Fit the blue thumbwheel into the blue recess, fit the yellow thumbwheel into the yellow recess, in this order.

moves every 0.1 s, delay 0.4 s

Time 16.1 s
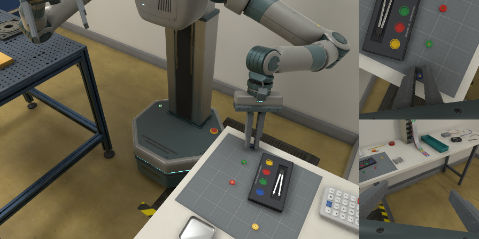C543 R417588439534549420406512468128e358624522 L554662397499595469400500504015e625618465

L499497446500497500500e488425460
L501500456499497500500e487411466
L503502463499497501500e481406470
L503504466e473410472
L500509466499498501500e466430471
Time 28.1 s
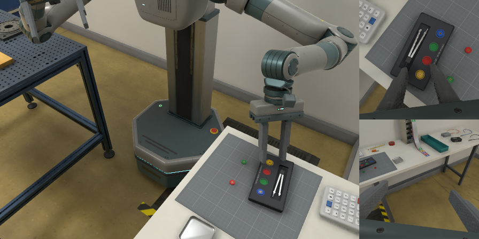C543 R417588439534549420406512468128e358624522 L565653380506593464401500485061e624611458

L500487514
hold
hold
L501501500
hold
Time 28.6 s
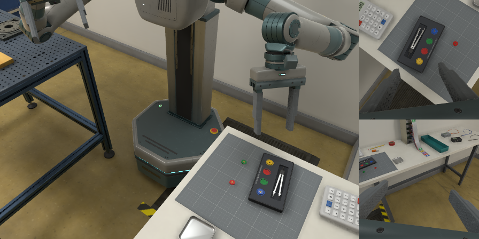C543 R417588439534549420406512468128e358624522 L563634390506593463401500485080e626606458

hold
hold
hold
hold
hold
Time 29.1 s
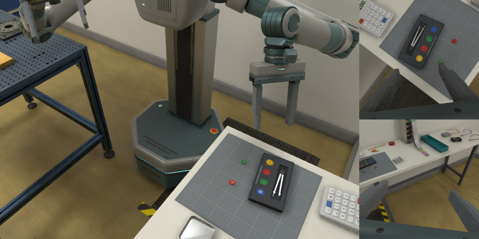C543 R417588439534549420406512468128e358624522 L563633391506593464401500485080e626605458

hold
hold
hold
hold
hold
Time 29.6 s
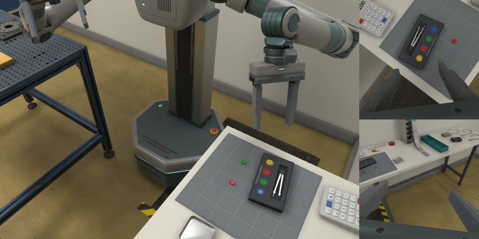C543 R417588439534549420406512468128e358624522 L563633391506593464401500485080e626605458

hold
hold
hold
hold
hold
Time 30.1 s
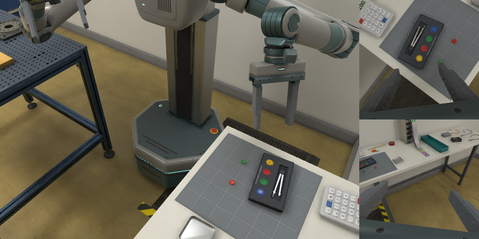C543 R417588439534549420406512468128e358624522 L563633391506593464401500485080e626605458

done
